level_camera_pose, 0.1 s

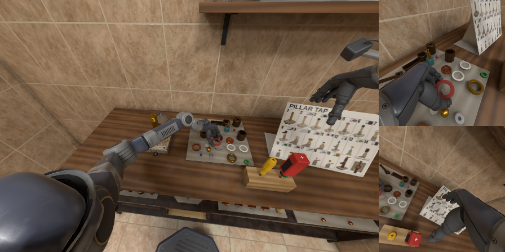R 401 228 310, 0 100 0, 31 0 95, 96, tips 15 -12 123, 21 106 124, 4 106 125, -13 107 122, -28 104 102. L 149 555 453, 43 82 -38, -66 0 -75, 34, tips 15 -11 124, 15 -76 126, 6 -43 67, -10 -40 59, -21 -40 54. Base. Head 18 44. Camera 616, 0 70 72, 100 0 0
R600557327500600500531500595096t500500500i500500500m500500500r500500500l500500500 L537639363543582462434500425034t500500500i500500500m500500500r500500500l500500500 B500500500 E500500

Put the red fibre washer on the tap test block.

L529629364543582462434500425019t500487499i501512499m500500498r500499498l500499499
